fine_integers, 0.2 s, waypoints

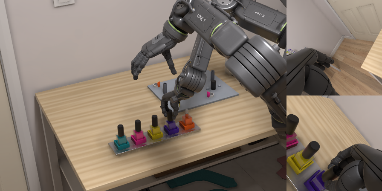R 497 -86 77, 0 0 -100, 87 -49 0, 17, tips 11 25 104, 20 55 105, 5 52 105, -8 34 48, -18 34 44. L 433 219 412, 0 0 -100, -93 -38 0, 81, tips 13 10 103, 18 -89 104, 3 -90 105, -11 -90 102, -24 -88 86. Base. Camera 35 1256 993, 33 -80 -51, -93 -36 -4
49662,-8582,7743,-27133,-15823,-38,1651,1105,2456,10436,2038,5514,10528,460,5220,10515,-818,3432,4795,-1807,3366,4351,43347,21859,41153,26084,-17488,-27,8060,1266,1034,10330,1773,-8905,10425,333,-8955,10524,-1054,-9010,10210,-2366,-8789,8573,0,0,0

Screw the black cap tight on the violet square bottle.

49546,-8651,7690,-21030,-23282,48,2127,1152,2155,10436,2040,5757,10528,461,5575,10517,-831,3404,4826,-1777,3369,4339,43306,21752,41194,26100,-17502,-37,8060,1266,1034,10330,1773,-8905,10425,333,-8955,10524,-1054,-9010,10210,-2366,-8789,8573,9,-1,0
